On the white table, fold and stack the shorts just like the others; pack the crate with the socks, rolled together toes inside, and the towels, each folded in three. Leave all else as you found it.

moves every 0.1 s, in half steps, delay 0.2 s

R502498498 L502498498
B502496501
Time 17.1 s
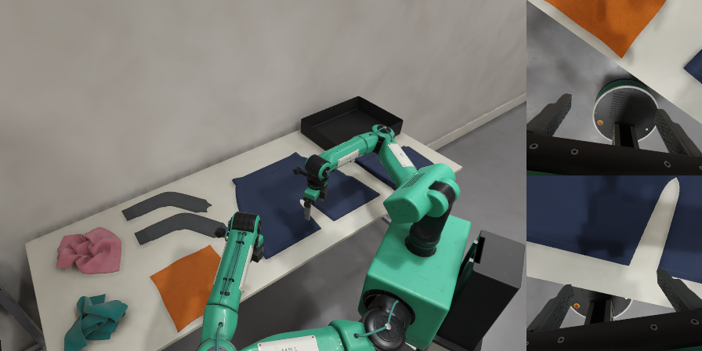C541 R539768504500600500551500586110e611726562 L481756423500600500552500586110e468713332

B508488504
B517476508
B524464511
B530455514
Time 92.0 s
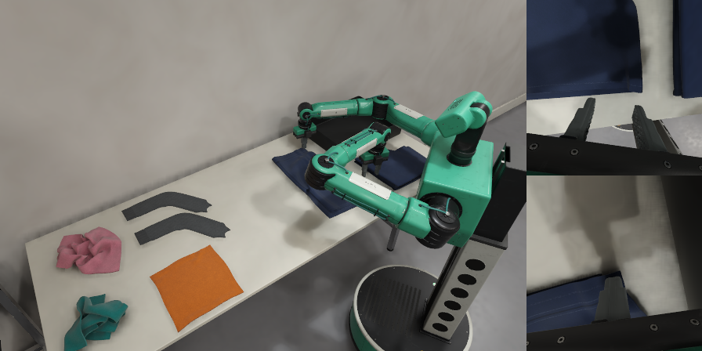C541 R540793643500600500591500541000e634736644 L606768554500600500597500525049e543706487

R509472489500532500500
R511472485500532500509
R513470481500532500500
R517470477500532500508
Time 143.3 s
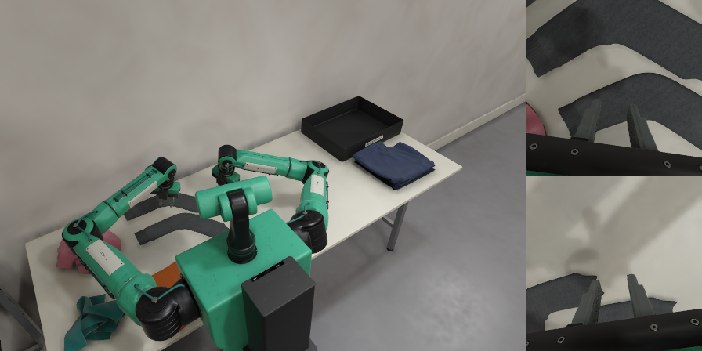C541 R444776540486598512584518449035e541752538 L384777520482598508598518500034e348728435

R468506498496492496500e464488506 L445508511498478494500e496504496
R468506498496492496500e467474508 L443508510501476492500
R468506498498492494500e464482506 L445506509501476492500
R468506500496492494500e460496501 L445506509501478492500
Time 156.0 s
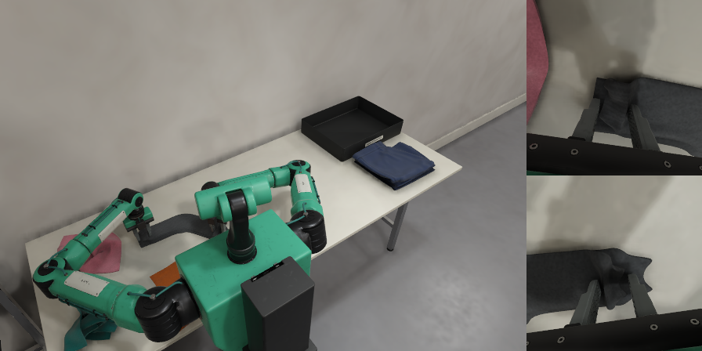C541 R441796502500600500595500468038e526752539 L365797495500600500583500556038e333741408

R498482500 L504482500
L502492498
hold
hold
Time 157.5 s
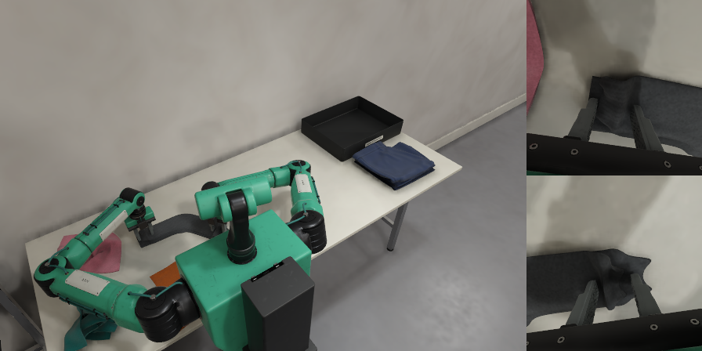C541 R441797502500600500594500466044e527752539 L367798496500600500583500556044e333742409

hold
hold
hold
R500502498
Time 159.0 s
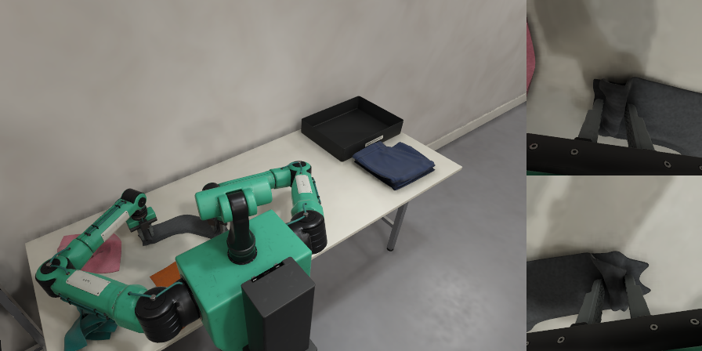C541 R441799502500600500594500465028e527753539 L368800497500600500583500556028e334743411

R496502500500500500495 L504504500500500500495
R496504502 L504504500
R498504502500500498495 L504504500500500500494
R496502502 L506504500
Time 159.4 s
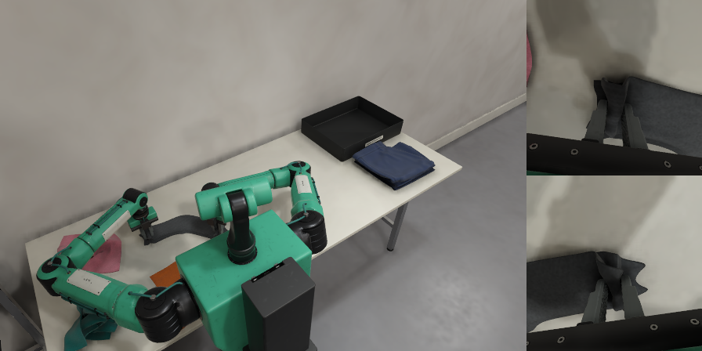C541 R440799502499600500594501465019e526753538 L369800497500600500583500556019e334743411

R496504500500500500495 L506504500498500502496
R496504500 L506504502
R498502500500500500497 L506504502500500500496
R496504502
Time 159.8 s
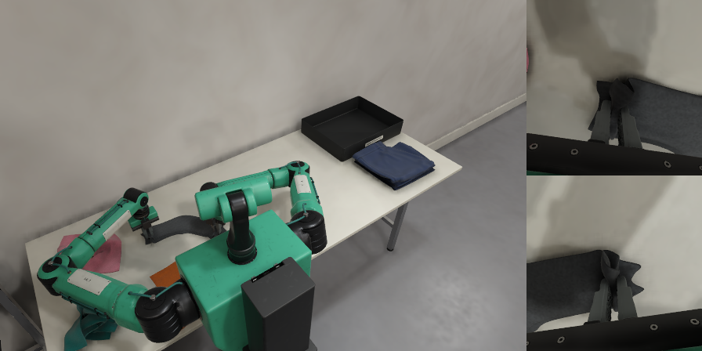C541 R439799503500600500594500465009e526753538 L370800498500600500582500557010e334743412

R496504502 L504504500
R496504500 L506504502
R496504500 L506504502
R498504500500500500490
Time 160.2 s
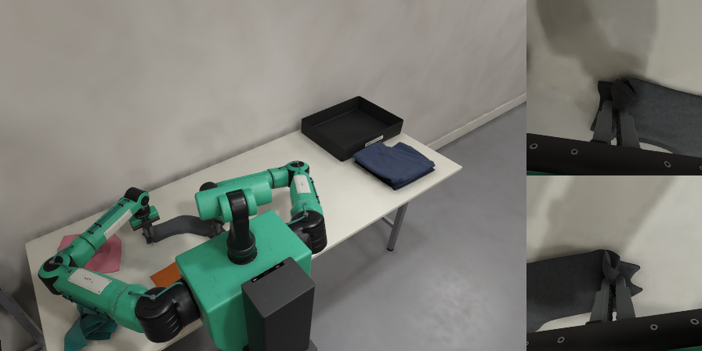C541 R438799503500600500594500465006e525753538 L371799498500600500582500557007e335743413

hold
hold
R502492500 L504494500
R504482500 L506484500
R506478502 L506480502
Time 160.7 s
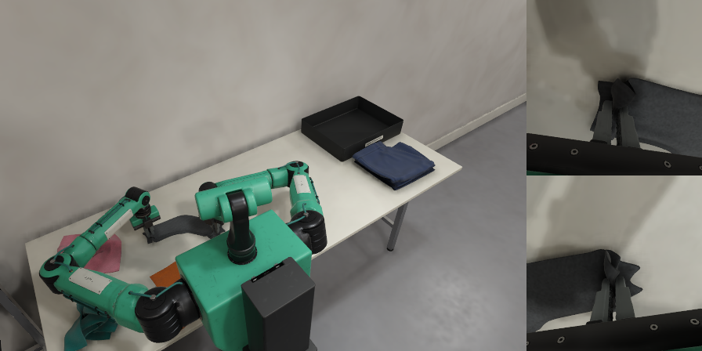C541 R438799503500600500593501465005e524753539 L371799499500600500582500557007e335743413

R510480503 L508480503
R514486505500496500500 L514484503500498500500
R515492509500492500500 L518490503500494500500
R521496513500492498500 L524494504500492500500
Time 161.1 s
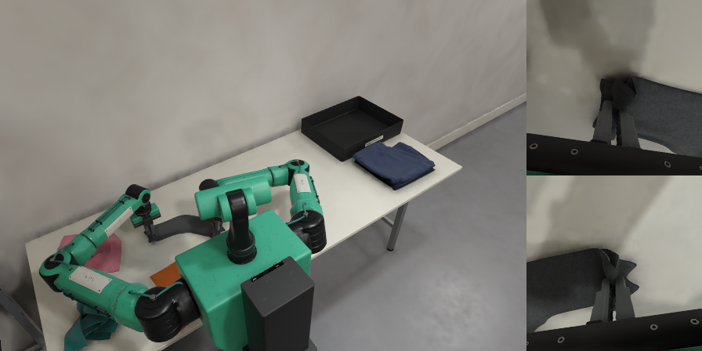C541 R439795504499600500594501465005e526751539 L372796499500600500582500557007e335742414

R529498516500492498500 L530494506500492500500
R535498520500492500500 L536494506500492500500e511492523
R539496522500492500500 L540494507500492500500e512494525
R543496525500492500500 L546494505500492500500
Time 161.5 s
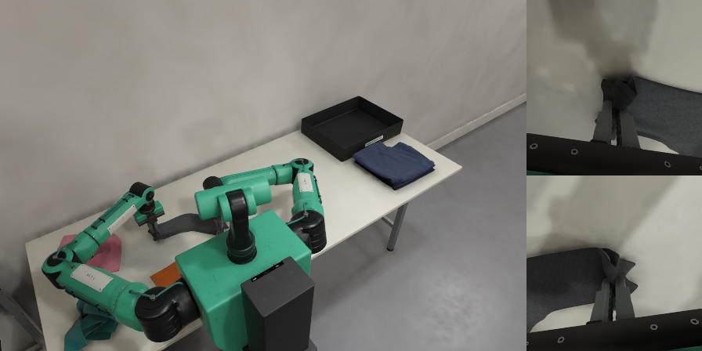C541 R444794507500600500596500470005e533750539 L377795501500600500579500561007e337741418

R544498527500492500500 L548496505500492500500
R548498527500492500500 L550498505500492500500
R548496527500492498500 L552496505500492500500
R546498529500492498500 L552496503502492500500
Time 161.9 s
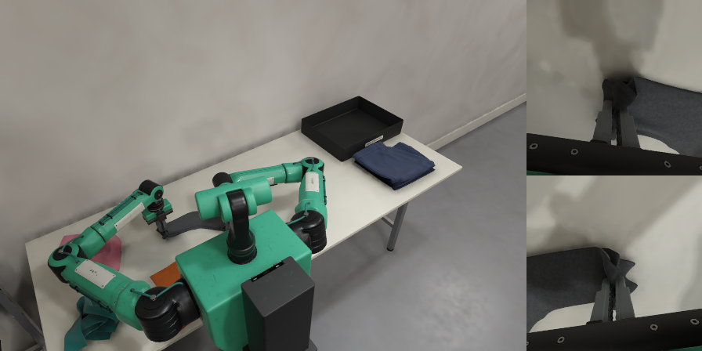C541 R453794513500600500597500476005e544748538 L387794502500600500575500566007e340741423

R546498529500490500500 L552496503502490500500
R544498527500490500500 L552496501500490500500
R543498525500492500500 L550494501500492500500
R543498521500492498500 L550494499500492500500
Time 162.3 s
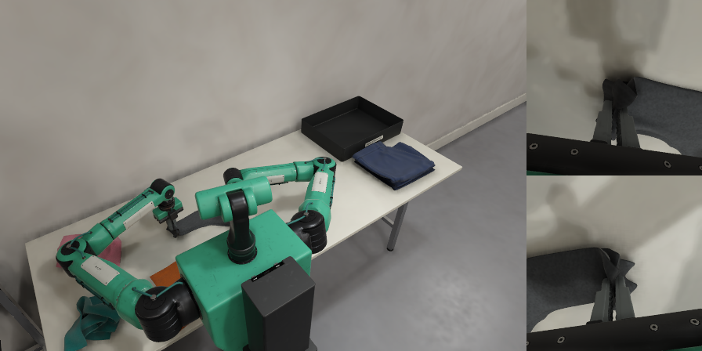C541 R461794519500600500598500481005e553747537 L396794503500600500572500570007e343742427

R543498519500490498500 L550494497500490498500e520496527
R543498519502488500500 L552494495500490498500
R545498517500490500500 L554494495500490500500
R547498515500490500500 L559494494500490500500
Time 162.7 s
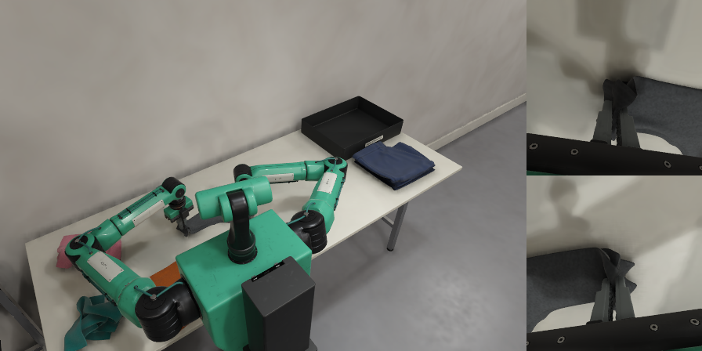C541 R471794525500600500599500489005e566745533 L408793503500600500566500575007e348742434

R549498513500488500500 L559492492500488500500
R549498511500488500500 L559492490502488500500
R548498509500490500500e546484477 L557494488502490500500
R544498509500490498500e543484479 L555494485500490498500
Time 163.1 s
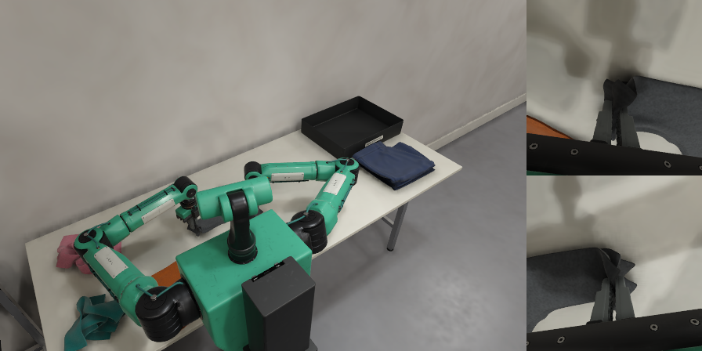C541 R482794528500600500600500497005e577743528 L420792502500600500560501580007e353742440

R542496507502490498500 L555494485500490498500
R538498502500490500500 L551494483500490500500
R536498500500490500500 L547496481500490500500
R532498498500490500500 L545494479500490500500
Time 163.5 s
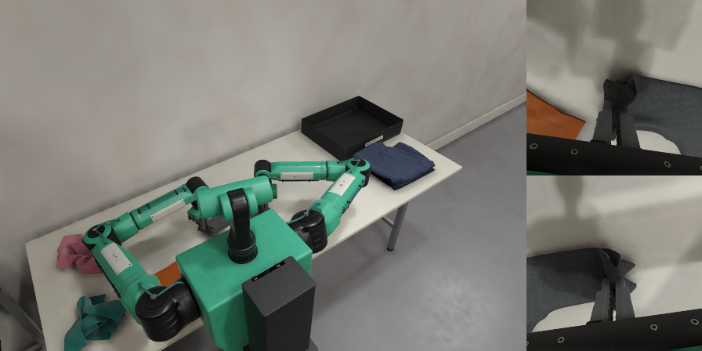C541 R490794530500600500600500503005e583740524 L430791500500600500555500584007e357743444

R528498496500490500500 L542496477500490500500
R528498494500490500500 L542496475500490500500
R529498492500490500500 L542496475500492498500
R529496490500490500500 L542496473500492498500
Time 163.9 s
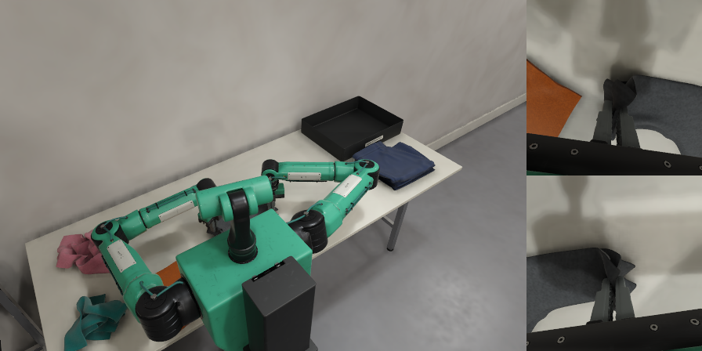C541 R498794530500600500599500511005e592738519 L441790496500600500548500588007e363744449

R529496490500492498500 L540496472500492500500
R527498488500492498500 L538496472500490500500e519498515
R527498486500490500500 L538496470500490500500
R525498484500490500500 L536496468500492500500
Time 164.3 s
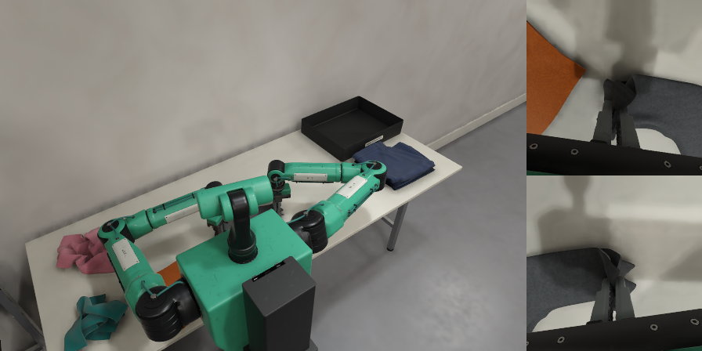C541 R504794529500600500599500517005e597736514 L450790491500600500543500590007e367744452

R523496481500490500500 L536496466500492500500
R521498479500490500500 L534498466500490500500
R519498479500492500500 L532498466500492500500
R511498485 L519498477
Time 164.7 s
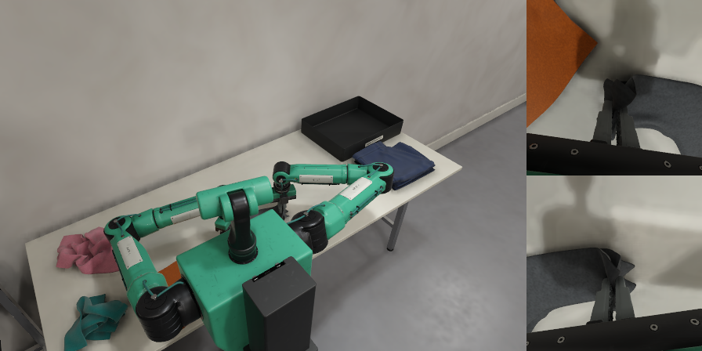C541 R509794526500600500597500524005e602734509 L457789484500600500537500593006e371745455

L507498490500498498500
hold
hold
R500498498
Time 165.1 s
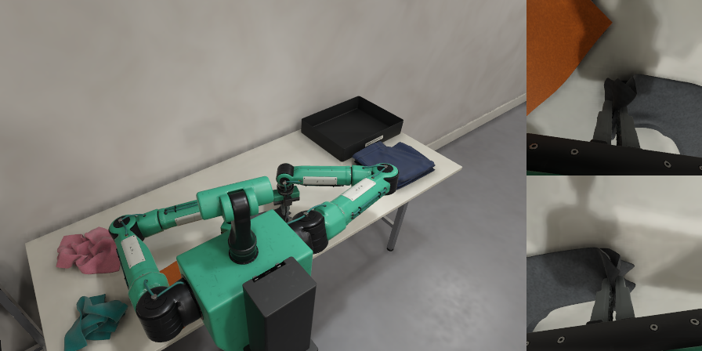C541 R511794524500600500597500526005e603734508 L461789481500600500534500594006e373745455

R500498498
R496498500 L496498500 B499500499
R492498501500498500500 L494498502500498500500 B498500498
R490498505 L492498501 B497500497
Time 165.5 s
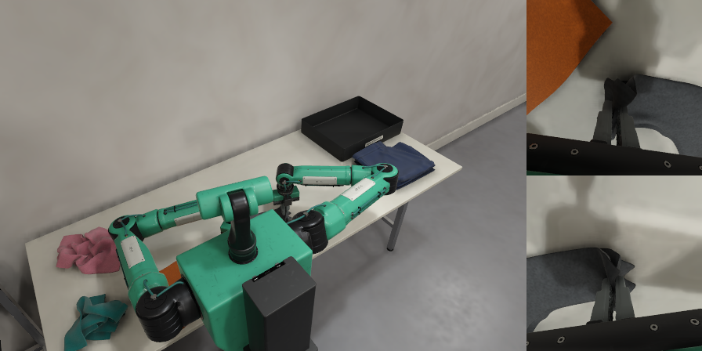C541 R511794524500600500597500526005e603734508 L461789481500600500534500594006e372745455

R488498507502498500500 L490498501 B496500496
R486498507502496500500 L486498503500498500500 B494500495
R481498509 L486498505 B493500494
R479498511500496500500 L484498507502496502500 B493500493
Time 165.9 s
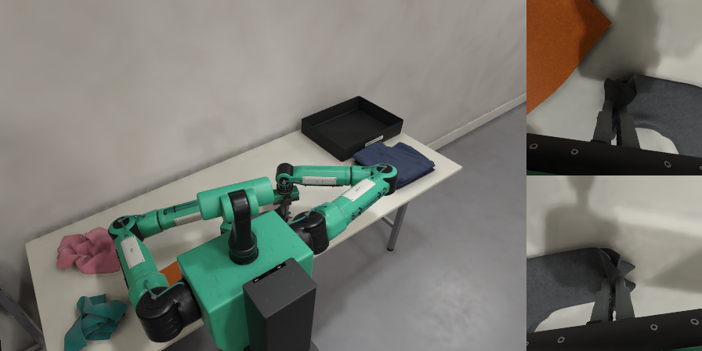C541 R511794524500600500597500526005e603735508 L461789481500600500534500594006e373745454

R477498515 L481498509 B492500492
R473498516500496500500 L477500511500496500500 B491500491
R471498518500496500500 L475500510500496500500 B490501490
R469498518502496500500 L473498510500494500500 B489501489
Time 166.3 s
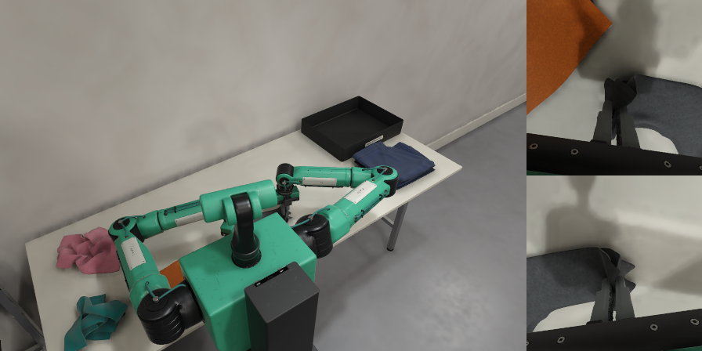C541 R511794524500600500596500526005e603736507 L461789481500600500534500594006e373745453

R465498520502494500500e466506530 L471498512 B488500489
R463496522e462506532 L471498514500496500500 B488500488
R462498526500494500500e462508532 L471498514500494500500 B487500487
R460498526500494500500 L467498516500494500500 B486500486
